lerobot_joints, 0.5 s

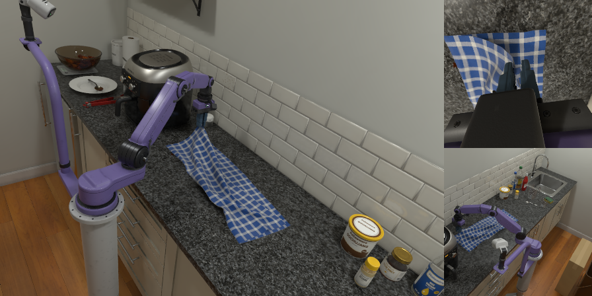R joints -8 -19 50 56 0 74 -65, 585 246 111, 0 0 -100, 100 4 0, 13. Camera -245 -765 809, 60 60 -53, 77 -62 16
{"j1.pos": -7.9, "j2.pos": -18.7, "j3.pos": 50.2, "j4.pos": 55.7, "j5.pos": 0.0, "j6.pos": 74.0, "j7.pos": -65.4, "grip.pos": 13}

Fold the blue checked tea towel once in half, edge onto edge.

{"j1.pos": -10.8, "j2.pos": -14.6, "j3.pos": 58.3, "j4.pos": 45.0, "j5.pos": 0.0, "j6.pos": 76.8, "j7.pos": -59.9, "grip.pos": 7}
